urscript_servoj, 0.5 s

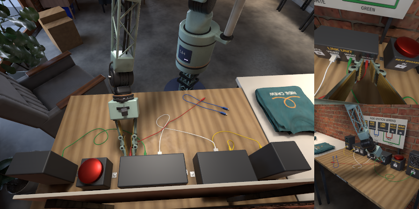R joints -10 52 106 -63 -30 28, 922 315 80, 44 54 -72, 77 -64 0, 23. Torso joints 154. Camera 983 574 770, -40 -42 -82, -71 70 -1
servoj([-0.1781, 0.9101, 1.8566, -1.1005, -0.5285, 0.4920])
rq_move(221)
set_torso([0.154])

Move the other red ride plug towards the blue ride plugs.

servoj([-0.1152, 0.8474, 1.8914, -1.5866, -0.6736, 0.6055])
